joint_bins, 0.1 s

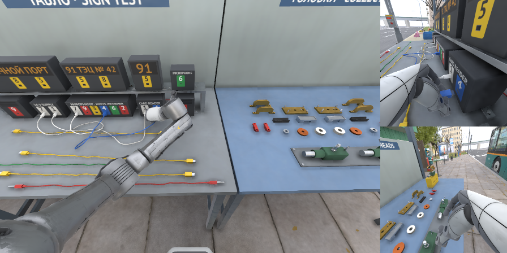R joints -24 64 23 133 22 -86 123, 446 -639 1046, 64 0 -77, 0 -100 0, 14, tips 16 29 122, 18 73 123, 7 47 80, -11 43 71. L joints 43 7 -35 66 -19 -100 139, 768 182 856, 56 6 -82, 7 -100 -3, 4, tips 17 -35 122, 19 -62 124, 7 -49 68, -11 -47 60. Torso joints 735. Base. Head 0 46. Camera 135 -3 1434, 69 0 -72, 0 -100 0

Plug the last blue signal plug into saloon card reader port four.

128 128 128 128 128 128 128 35 128 128 128 128 128 128 128 128 128 128 128 128 128 128 128 128 128 128 128 0 128 128 128 128 128 128 128 128 128 128 128 128 128 128 128 128 128 128
